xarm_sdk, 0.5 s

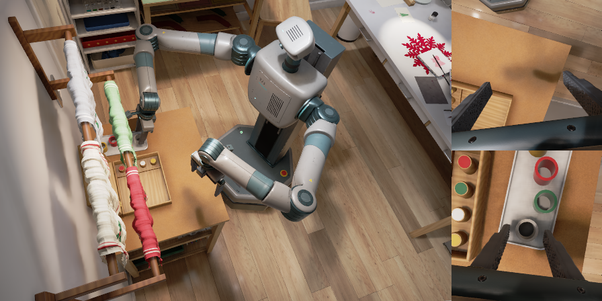R 611 -320 52, 23 -10 -97, -40 -91 0, 60. L 578 92 211, 0 0 -100, 0 100 0, 128. Base. Camera 983 412 1448, -40 -26 -88, -72 68 13
right.set_servo_cartesian([611.1, -320.2, 51.9, 179.9, -14.8, -23.8])
right.set_gripper_position(399)
left.set_servo_cartesian([578.1, 92.2, 211.5, 179.9, -0.1, -180.0])
left.set_gripper_position(850)
base.move(0.0, 0.0, 0.0)

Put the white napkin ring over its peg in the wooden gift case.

right.set_servo_cartesian([614.0, -321.3, 40.7, 180.0, -15.0, -23.8])
